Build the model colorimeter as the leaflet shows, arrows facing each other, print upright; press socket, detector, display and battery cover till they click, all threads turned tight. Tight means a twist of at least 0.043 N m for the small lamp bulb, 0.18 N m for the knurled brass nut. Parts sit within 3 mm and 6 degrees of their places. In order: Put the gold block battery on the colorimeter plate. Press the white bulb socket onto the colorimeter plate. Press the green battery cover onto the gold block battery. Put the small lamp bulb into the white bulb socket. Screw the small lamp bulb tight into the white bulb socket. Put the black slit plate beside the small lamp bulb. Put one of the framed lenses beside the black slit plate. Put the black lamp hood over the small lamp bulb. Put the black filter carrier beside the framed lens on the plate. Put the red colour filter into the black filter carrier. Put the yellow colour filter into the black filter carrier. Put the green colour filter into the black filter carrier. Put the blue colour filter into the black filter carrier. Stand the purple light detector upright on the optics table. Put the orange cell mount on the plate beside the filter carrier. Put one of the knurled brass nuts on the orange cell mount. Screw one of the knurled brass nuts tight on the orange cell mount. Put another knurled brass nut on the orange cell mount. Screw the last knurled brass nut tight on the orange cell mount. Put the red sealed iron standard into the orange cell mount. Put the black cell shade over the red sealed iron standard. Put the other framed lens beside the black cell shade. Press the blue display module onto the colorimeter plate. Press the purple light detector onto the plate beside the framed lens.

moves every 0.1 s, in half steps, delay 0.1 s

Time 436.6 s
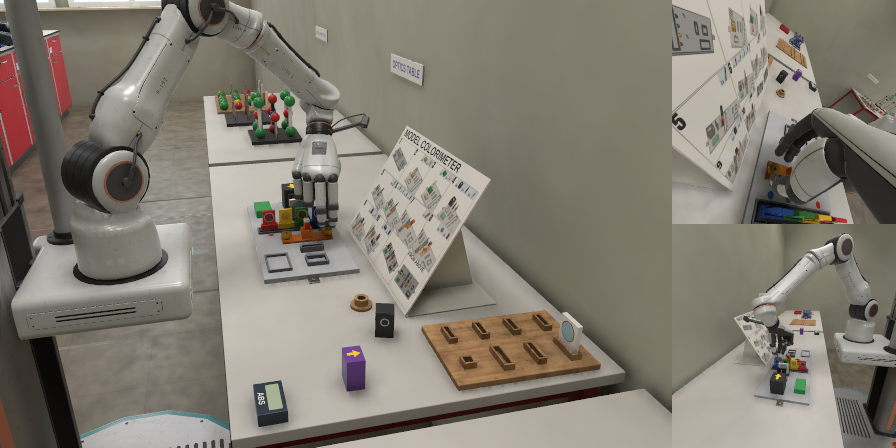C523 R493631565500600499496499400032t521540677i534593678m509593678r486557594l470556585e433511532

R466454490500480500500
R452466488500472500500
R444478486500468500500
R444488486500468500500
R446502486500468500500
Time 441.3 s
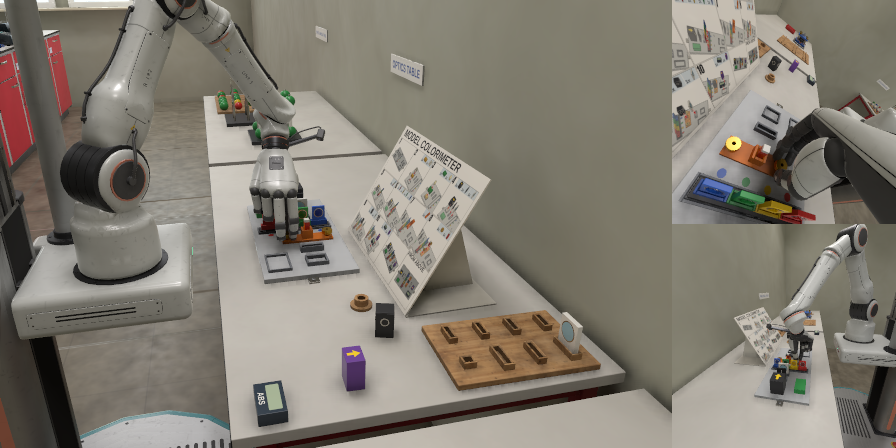C523 R469638560501600500504500400012t516550676i535582677m507585677r486561580l469559572e422504529

R496498496500524500500t513545479
R496498496500522502500
R496498496500522502500
R496498494502524500500
R496498496502520500500t515545479i494479491
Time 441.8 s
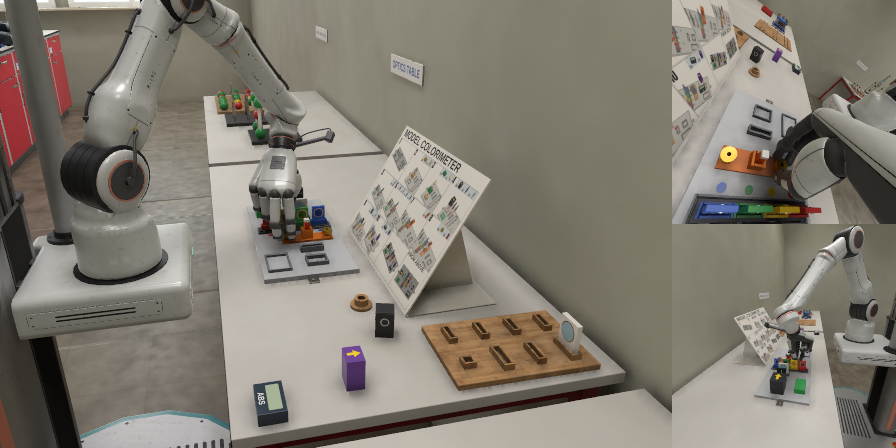C523 R469638560500600500485500401012t516550676i535582677m507585677r486561580l469559572e425506530

R496498496500514502500
R496498496500510502500
R494498496500510500500
R494498496500510500500
R494498496500510500500
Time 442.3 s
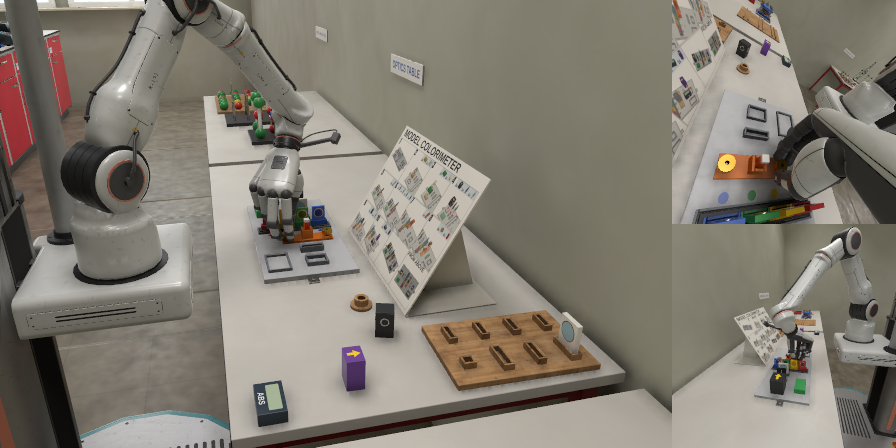C523 R469638560501600500473500404013t516550676i533582677m507585677r486561580l469559572e427507530

R494498496502510500500t517545478
R494498496502510502500
R498498498500500500500
hold
hold
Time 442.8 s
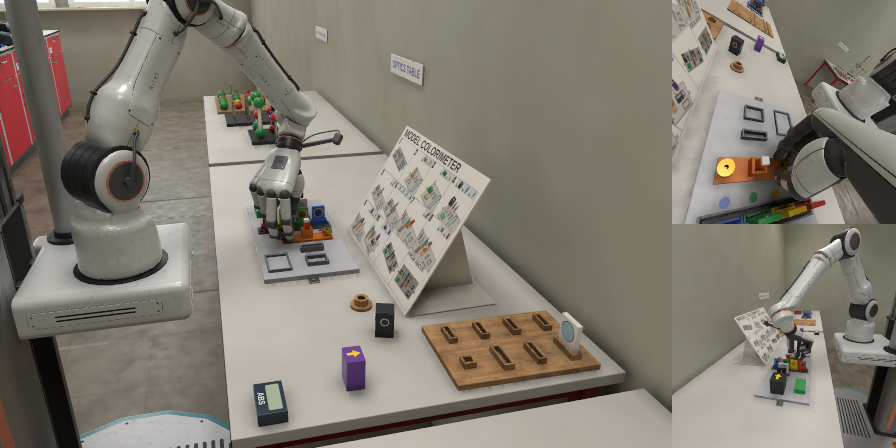C523 R469638560501600500469500405012t517550676i533582677m507585677r486561580l469559572e427507530

hold
Rt517545478i496477490
Rt515540483i496479491m500481491
Rt507519494i498491497m500491496
Rt499500500i499500500m500500501
Rt500499500i499501500m500501500
Rt501499500i499502500m500501500
Rt501499499i500502499m500502499
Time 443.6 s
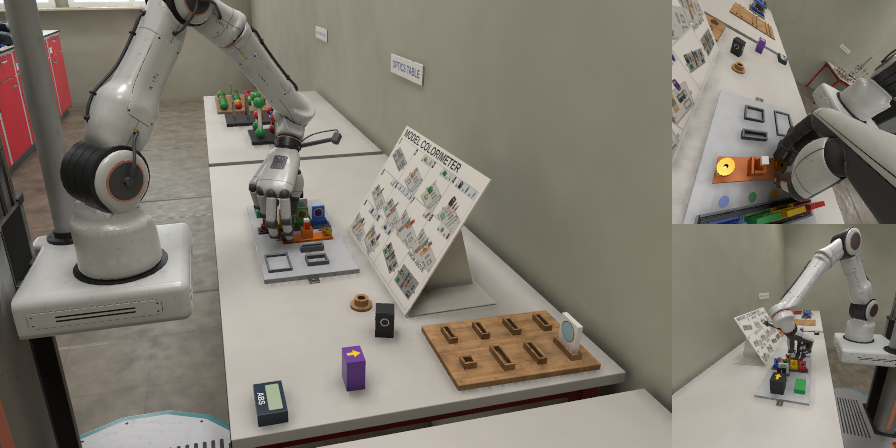C523 R469638560501600500470500405017t516547676i534584678m507587678r486561580l469559572e427507530

Rt501497500i500503500m500504500
Rt503492500i500508500m501508500r500497504l500500504
Rt504494501m501505501r500496506l500498505
Ri500504500m501501500r500497509l501497508
Rm501498500r500499507l501499505
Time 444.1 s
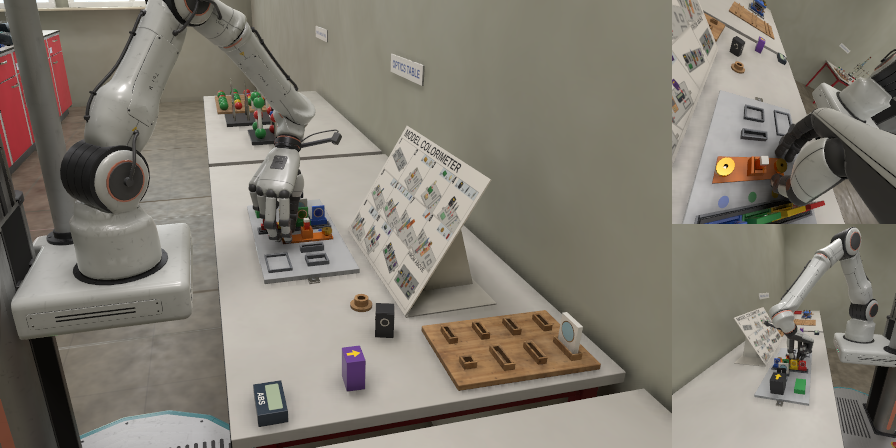C523 R469638560501600500469500405032t520540676i534593678m508594678r486558585l469557577e427507530

R500494498r500500506l500501504
R500488498l500500502
R500480498r500500503l500500502
R500472498l501499501
R500472498l501499501
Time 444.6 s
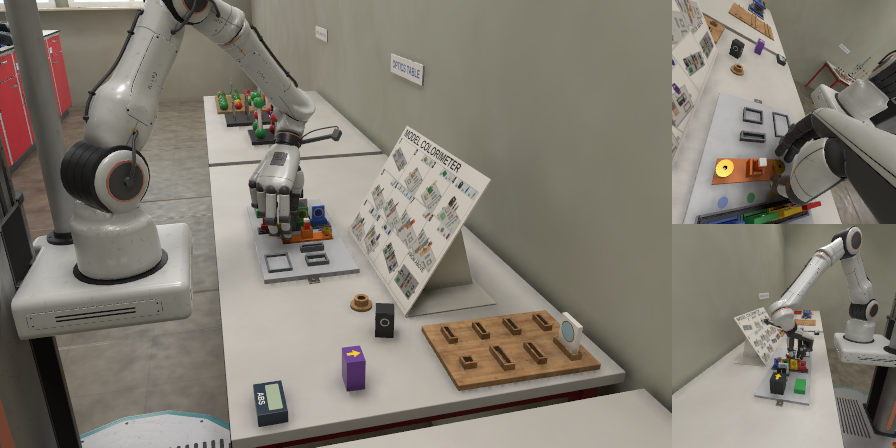C523 R469635560501600500469500405032t521540677i534593678m509592677r486557593l469557583e426506529

R498476498l501499501
R498486498
hold
hold
hold
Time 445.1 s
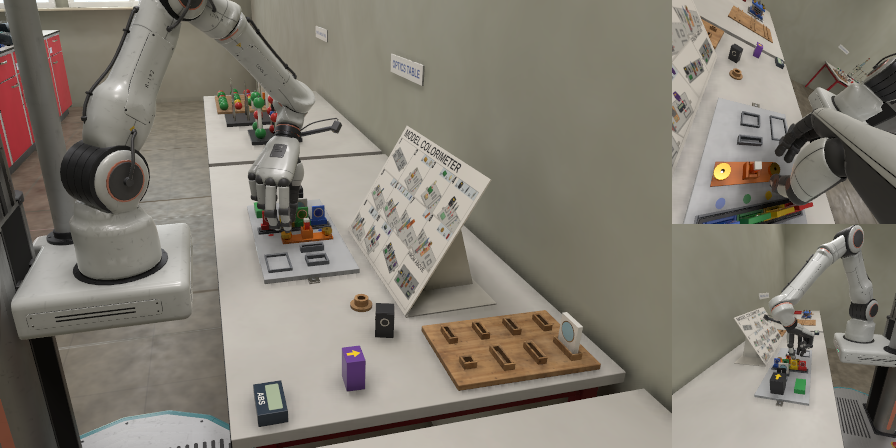C523 R469631560501600500469500405032t521540677i534593678m509592677r486557594l470556584e425504527

R506476484500506500500t501499500i500501500m500502500
R516456466500512500500t501493500i500507500m500508500
R532450440500522500500t501492500i500509500m500509500
R542458420500532500500
R549468408500538500500t500497500
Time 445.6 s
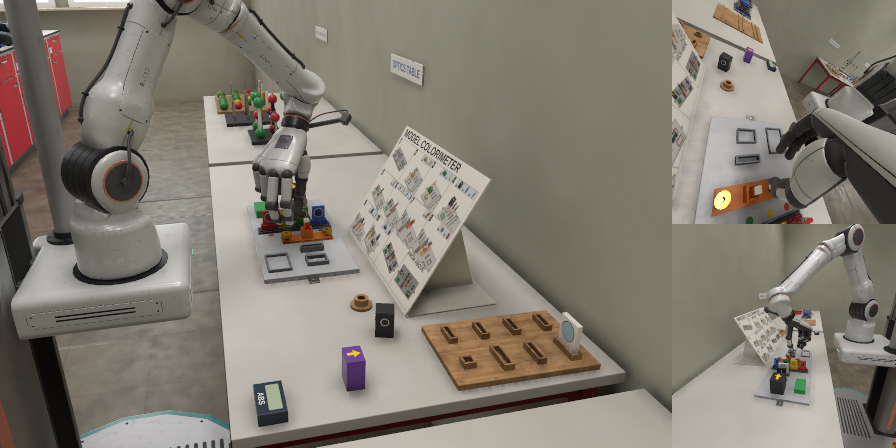C523 R475622548501600500455501411048t522532677i534601678m509601677r486557594l470556584e425501518

R549478408500538500500
R551484406498538500500
R551486406498538500500
R551488404498538500500
R551492406498538500500
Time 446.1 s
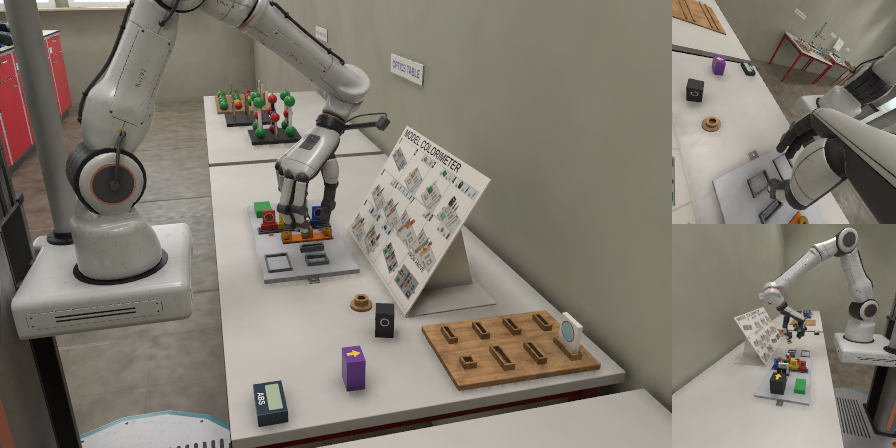C523 R488618526501600501429501430049t521531677i534602678m509602678r486557594l470556584e430500510

R549496406498538500500
R549498408498538500500
R549498408498536498500
R549500406498536498500
R549504406498538498500
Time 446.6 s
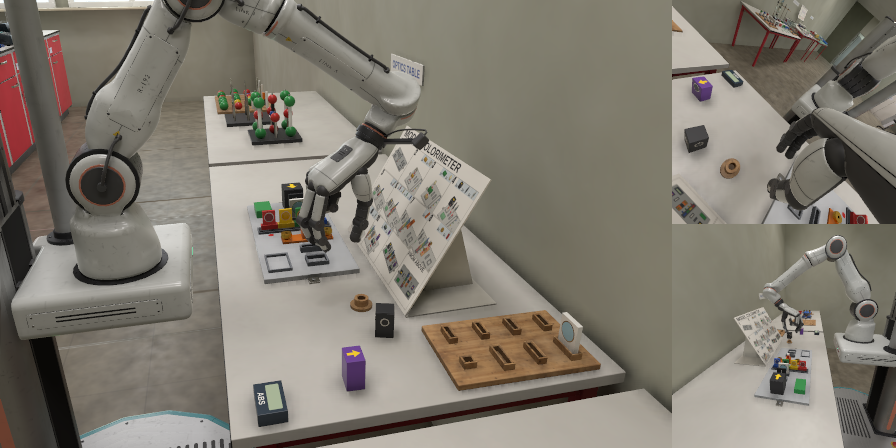C523 R503617499500600500407500462049t521531677i534602678m509602678r486557594l470556584e443504498

R549506406498538500500
R549510408500536500500
R549512410500536498500
R547518412498536498500
R540524420498532498500
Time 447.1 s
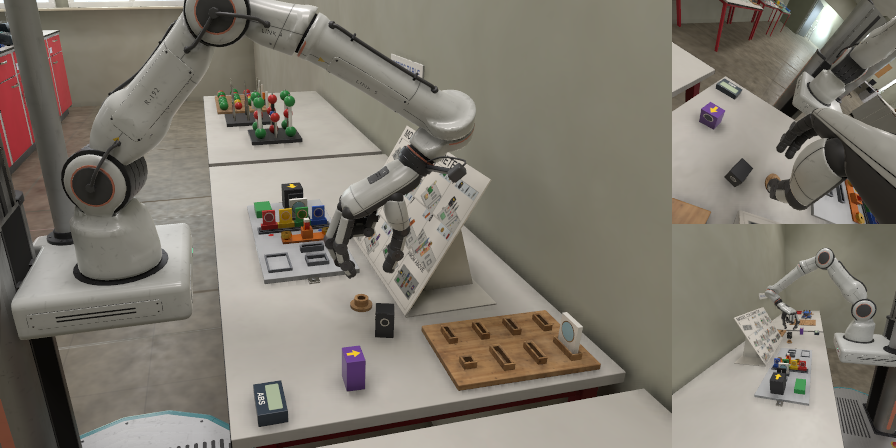C523 R516620474499600501400499497049t521531677i534602678m509602678r486557594l470556584e456514485

R528528442498522498500
R516526466498512496500
R506516488
hold
hold
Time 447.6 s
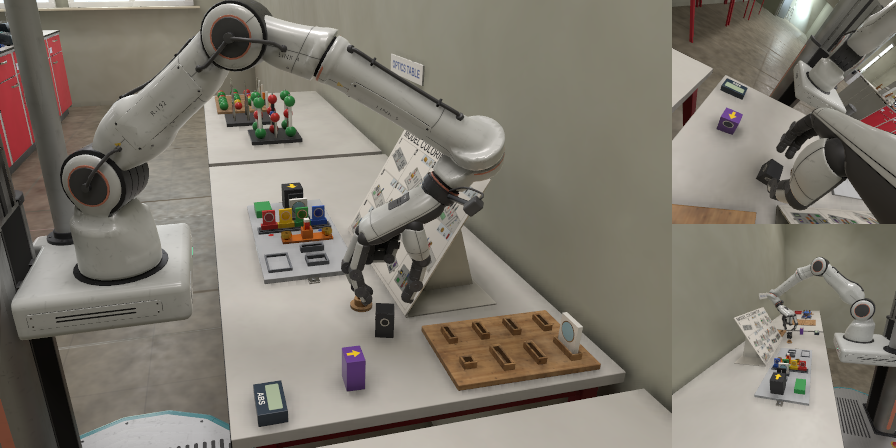C523 R521626465500600500400500509049t521531677i534602678m509602678r486557594l470556584e461519480

R498498502500500500500
hold
R498498500
R498498500
R496506502
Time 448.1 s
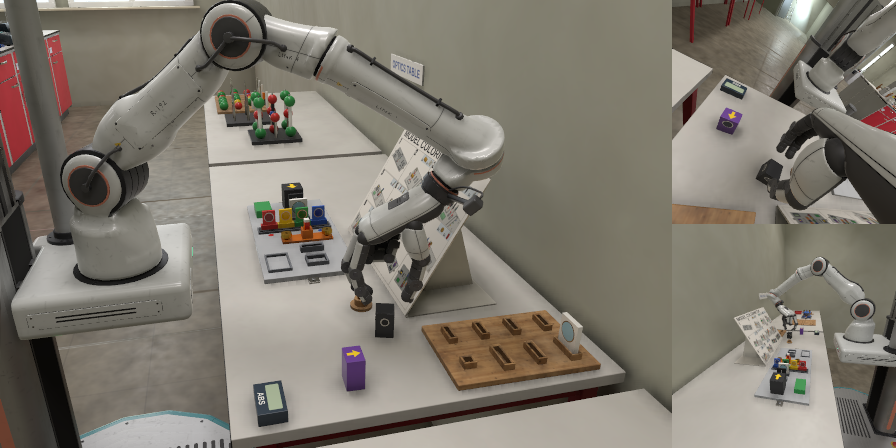C523 R521626466500600500400500509049t521531677i534602678m509602678r486557594l470556584e461519480

R494516504
R494524504498500498500
R494526504
R496524502
R498520500t500504500i500498500m500498500
